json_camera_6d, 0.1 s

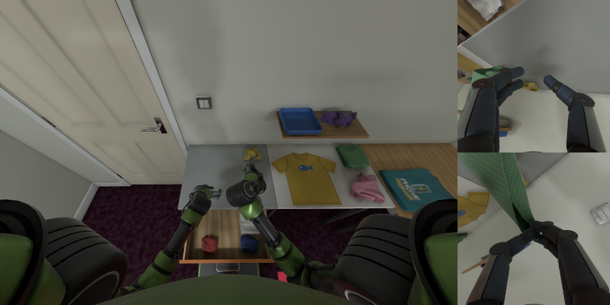R 113 74 720, 6 -42 91, -87 -46 -16, 0, tips 0 -1 143, 12 3 146, -12 4 146. L -76 211 853, 45 11 89, -82 -33 46, 32, tips 0 25 146, 12 -24 147, -12 -24 147. Base. Head 0 55. Camera 1758, 0 -57 -82
{"right": {"position": [0.113, 0.074, 0.720], "rotation": [-0.483, 0.782, 0.394, -0.874, -0.459, -0.160], "gripper": 0.000, "thumb": [0.000, -0.001, 0.143], "index": [0.012, 0.003, 0.146], "middle": [-0.012, 0.004, 0.146]}, "left": {"position": [-0.076, 0.211, 0.853], "rotation": [-0.341, 0.938, 0.060, -0.824, -0.329, 0.461], "gripper": 0.032, "thumb": [0.000, 0.025, 0.146], "index": [0.012, -0.024, 0.147], "middle": [-0.012, -0.024, 0.147]}, "base": [0.000, 0.000, 0.000], "head": [-0.001, 0.959]}

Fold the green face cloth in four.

{"right": {"position": [0.113, 0.074, 0.720], "rotation": [-0.484, 0.782, 0.394, -0.873, -0.460, -0.160], "gripper": 0.000, "thumb": [0.000, 0.025, 0.125], "index": [0.012, -0.019, 0.133], "middle": [-0.012, -0.018, 0.133]}, "left": {"position": [-0.076, 0.211, 0.853], "rotation": [-0.341, 0.938, 0.060, -0.824, -0.329, 0.461], "gripper": 0.032, "thumb": [0.000, 0.025, 0.146], "index": [0.012, -0.024, 0.147], "middle": [-0.012, -0.024, 0.147]}, "base": [0.000, 0.000, 0.000], "head": [-0.002, 0.959]}
